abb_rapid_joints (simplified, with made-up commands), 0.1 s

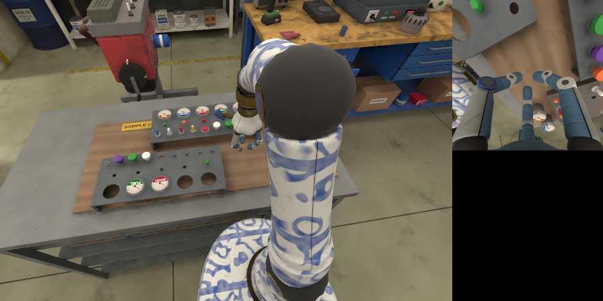R joints -24 16 -25 114 9 53 48, 452 15 978, -2 1 -100, 57 -82 -2, 22, tips 0 -19 146, 17 10 146, -17 9 146. Torso joints 526. Base. Camera 13 140 1542, 60 -9 -80, -14 -99 0
MoveAbsJ [-23.7,16.2,-25.3,113.8,9.4,53.1,48.4], v10, fine, tool0;
g_MoveTo 22.2;
Set_thumb [0.0,-19.0,146.0];
Set_index [16.7,9.6,146.4];
Set_middle [-16.5,9.3,146.3];
Set_torso [526.0];
Set_base [0.0,0.0,0.0];

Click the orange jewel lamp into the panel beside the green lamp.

MoveAbsJ [-17.7,17.7,-26.9,112.0,10.0,53.3,40.9], v300, fine, tool0;
g_MoveTo 23.5;
Set_thumb [0.0,-19.8,146.9];
Set_index [16.2,9.9,145.8];
Set_middle [-17.5,10.3,146.3];
Set_base [0.0,0.1,0.0];
